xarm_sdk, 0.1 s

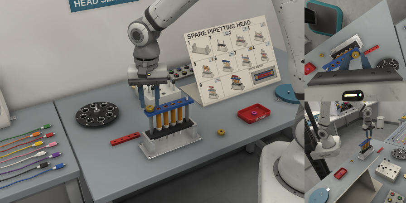R 506 -99 187, 0 0 -100, 95 30 0, 33. Base. Camera 234 622 665, 29 -80 -52, -95 -31 -6
arm.set_servo_cartesian([505.7, -99.0, 187.0, 180.0, -0.1, 107.6])
arm.set_gripper_position(253)
base.move(0.0, 0.0, 0.0)

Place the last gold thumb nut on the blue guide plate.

arm.set_servo_cartesian([488.6, -102.2, 210.7, 180.0, -0.1, 108.1])
